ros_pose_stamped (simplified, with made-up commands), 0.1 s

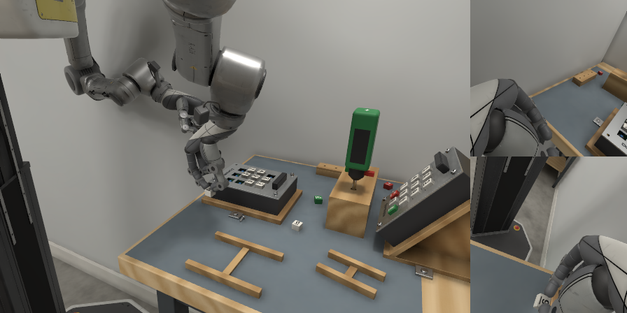R 404 -185 944, 15 -13 -98, -58 79 -20, 2, tips 17 37 122, 19 63 124, 7 47 71, -11 44 63. L 395 81 980, 21 -69 -69, -92 -38 9, 3, tips 17 -36 122, 18 -65 124, 7 -47 81, -11 -44 71. Base. Camera 361 -742 1230, 15 92 -36, 99 -16 1
right_pose: {position: {x: 0.4035, y: -0.1847, z: 0.9437}, orientation: {x: -0.310, y: 0.946, z: -0.087, w: 0.050}}
right_gripper: {position: 0.0021}
right_thumb: {thumb_x: 0.0174, thumb_y: 0.0371, thumb_z: 0.1224}
right_index: {index_x: 0.0192, index_y: 0.0634, index_z: 0.1238}
right_middle: {middle_x: 0.0073, middle_y: 0.0474, middle_z: 0.0709}
right_ring: {ring_x: -0.0105, ring_y: 0.0444, ring_z: 0.0626}
left_pose: {position: {x: 0.3952, y: 0.0810, z: 0.9802}, orientation: {x: 0.773, y: -0.497, z: 0.302, w: 0.255}}
left_gripper: {position: 0.0033}
left_thumb: {thumb_x: 0.0174, thumb_y: -0.0365, thumb_z: 0.1220}
left_index: {index_x: 0.0185, index_y: -0.0647, index_z: 0.1237}
left_middle: {middle_x: 0.0069, middle_y: -0.0473, middle_z: 0.0805}
left_ring: {ring_x: -0.0107, ring_y: -0.0435, ring_z: 0.0713}
base: {forward: 0.0000, left: 0.0000, turn_left: 0.000}

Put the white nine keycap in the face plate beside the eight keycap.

right_pose: {position: {x: 0.4142, y: -0.1771, z: 0.9503}, orientation: {x: -0.178, y: 0.978, z: -0.098, w: 0.049}}
right_gripper: {position: 0.0000}
right_thumb: {thumb_x: 0.0184, thumb_y: 0.0429, thumb_z: 0.1205}
right_index: {index_x: 0.0197, index_y: 0.0590, index_z: 0.1217}
right_middle: {middle_x: 0.0073, middle_y: 0.0484, middle_z: 0.0694}
right_ring: {ring_x: -0.0105, ring_y: 0.0444, ring_z: 0.0625}
left_pose: {position: {x: 0.3952, y: 0.0810, z: 0.9802}, orientation: {x: 0.773, y: -0.497, z: 0.303, w: 0.255}}
left_gripper: {position: 0.0036}
left_thumb: {thumb_x: 0.0171, thumb_y: -0.0360, thumb_z: 0.1218}
left_index: {index_x: 0.0185, index_y: -0.0646, index_z: 0.1234}
left_middle: {middle_x: 0.0068, middle_y: -0.0472, middle_z: 0.0806}
left_ring: {ring_x: -0.0104, ring_y: -0.0435, ring_z: 0.0719}
